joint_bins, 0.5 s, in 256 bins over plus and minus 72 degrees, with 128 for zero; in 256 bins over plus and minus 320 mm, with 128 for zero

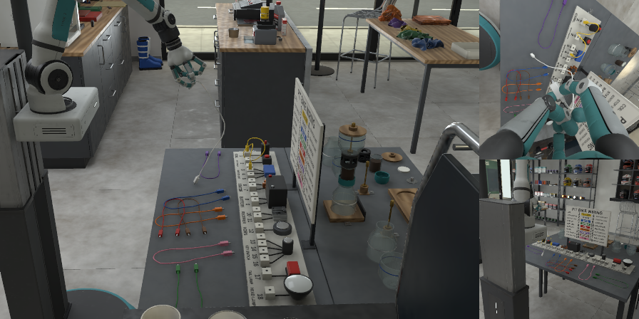R joints -41 14 115 -26 38 95, 503 301 407, 38 -3 -92, 75 -57 33, 38, tips 0 28 100, 12 -2 143, 16 21 108, -16 21 108, -12 -2 142. Torso joints 861. Base. Camera 561 -1636 1022, 6 90 -44, 100 -6 2

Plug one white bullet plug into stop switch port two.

123 171 100 85 132 158 62 128 128 128 128 128 128 128 128 128 128 128 128 128 128 128 128 128 128 128
